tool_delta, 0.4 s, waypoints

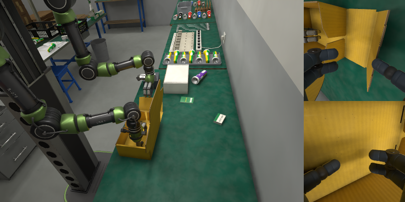R -130 777 652, 13 88 46, 17 -48 86, 43, tips 0 -30 130, 12 30 131, -12 30 130. L -93 697 898, -13 78 -61, 17 62 76, 50, tips 0 36 129, 12 -32 131, -12 -32 131. Base. Camera 796, -7 63 78, 99 11 0

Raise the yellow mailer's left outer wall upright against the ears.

R501496509498500500517t500482505i500500500m500500500 L500502506505501500515t500514512i500493509m500493509 B500500500
